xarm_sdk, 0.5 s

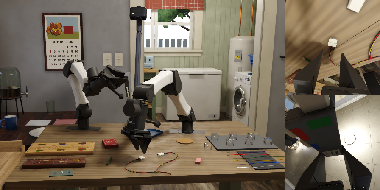R 229 -18 324, 33 81 48, -89 10 44, 45. L 485 85 48, 17 -17 -97, 70 72 0, 45. Camera 1764 222 537, -98 -10 -19, -10 99 0
right.set_servo_cartesian([228.9, -17.8, 324.4, 42.5, 49.4, 118.2])
right.set_gripper_position(507)
left.set_servo_cartesian([484.8, 85.0, 47.5, -179.8, 14.0, 136.0])
left.set_gripper_position(510)

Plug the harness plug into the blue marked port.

right.set_servo_cartesian([228.7, -17.9, 324.8, 42.3, 49.2, 118.1])
right.set_gripper_position(394)
left.set_servo_cartesian([483.3, 87.2, 28.8, -180.5, 13.3, 136.4])
